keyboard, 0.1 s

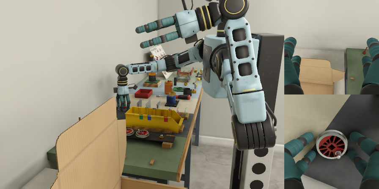R -119 492 1415, 0 100 0, 34 0 -94, 58, tips 19 -37 131, 19 38 131, -19 37 131, -19 -38 131. L 14 41 683, -94 29 17, 19 4 98, 112, tips 19 66 131, 19 -66 131, -19 -66 131, -19 66 131. Base. Camera 1366, 0 28 96, 100 1 0

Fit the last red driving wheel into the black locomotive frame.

R> x16 thumb 0 13 0 index 0 -12 0 middle 0 -12 0 ring 0 12 0
